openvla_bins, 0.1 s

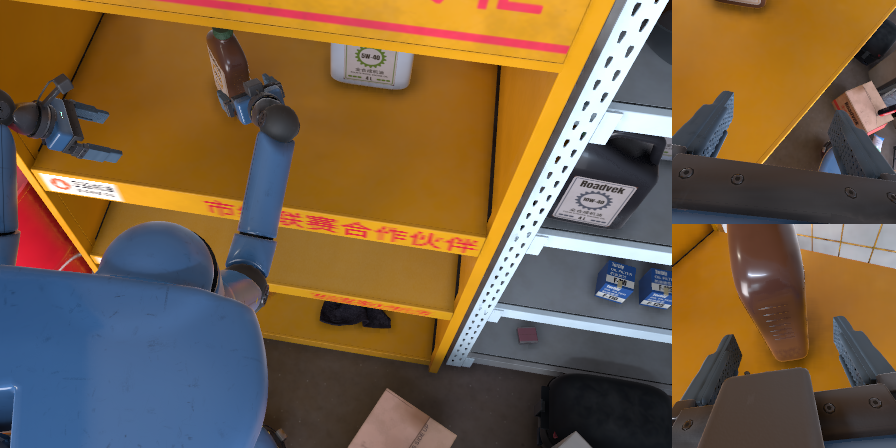R -197 -290 1448, -40 -45 80, 89 -39 23, 94. L -455 -175 1336, 63 11 77, 40 80 -44, 94. Camera 2186, 1 -49 -87

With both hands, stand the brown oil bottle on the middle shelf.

124 124 137 128 128 128 255 128 128 128 128 128 128 255
